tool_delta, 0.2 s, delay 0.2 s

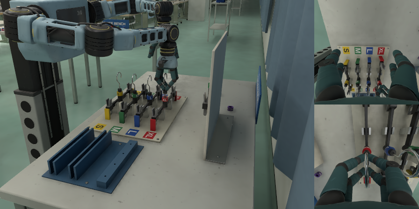R 41 398 1098, -1 100 -4, -95 1 32, 0, tips 19 -7 130, 19 8 130, -19 5 131, -19 -6 131. L 31 327 1345, 0 100 0, 95 0 -31, 112, tips 18 66 131, 19 -66 131, -19 -66 131, -19 66 131. Base. Camera 523, 0 40 92, 100 0 0

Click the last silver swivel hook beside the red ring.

R499500507500500500500t500505498i500493497m500490496r500509496 L500500500i500500500m500500500r500500500 B500500500
